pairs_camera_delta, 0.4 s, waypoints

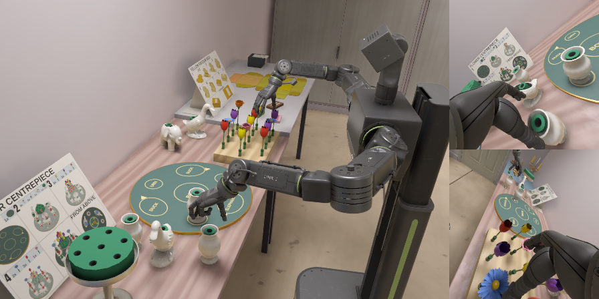R 192 -179 1803, -3 88 48, -74 31 -60, 81, tips 13 -10 103, 18 89 104, 3 90 105, -11 90 102, -24 88 86. L -46 200 1188, -3 88 48, 99 9 -10, 78, tips 13 7 104, 19 -82 106, 6 -86 105, -9 -34 56, -18 -33 50. Base. Camera 864, 3 -88 -48

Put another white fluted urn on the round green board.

R: position x=+0 y=+0 z=+0 | L: position x=+2 y=+13 z=+0 rotation rx=-0.1 ry=+1.0 rz=+0.6 grip=+1 thumb thumb_x=+0 thumb_y=+0 thumb_z=+0 index index_x=+0 index_y=-4 index_z=-1 middle middle_x=+0 middle_y=+0 middle_z=-1 little little_x=+1 little_y=+0 little_z=-1 | base forward=+0 left=+0 turn_left=+0.0
